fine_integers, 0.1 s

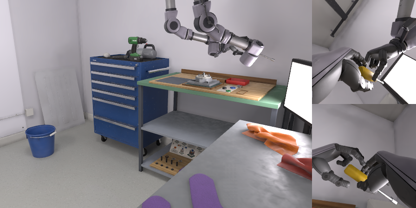R 519 -1 1139, 45 83 -34, 45 13 88, 22, tips 15 22 124, 21 59 127, 5 59 125, -12 43 56, -28 40 51. L 494 18 1144, 75 -56 -35, -8 45 -89, 57, tips 15 -11 125, 24 -82 125, 5 -83 125, -11 -40 66, -27 -38 59. Base. Camera -311 -1418 1243, 16 94 -29, 99 -16 1
51925,-75,113857,10210,22899,17448,2179,1472,2233,12416,2147,5922,12694,500,5903,12527,-1176,4278,5611,-2776,4021,5093,49360,1832,114381,-6503,20494,-12140,5679,1453,-1064,12475,2369,-8219,12526,500,-8266,12523,-1129,-3984,6577,-2703,-3751,5927,0,0,0

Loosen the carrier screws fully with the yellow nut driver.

51930,-82,113878,10208,22899,17447,701,1970,6503,10523,1945,3892,11885,500,4051,11535,-1163,4244,5603,-2754,4029,5087,49356,1845,114378,-6505,20496,-12137,4729,1452,-1552,12476,2373,-7754,12525,500,-7804,12522,-1150,-3998,6559,-2734,-3760,5908,3,-15,-4
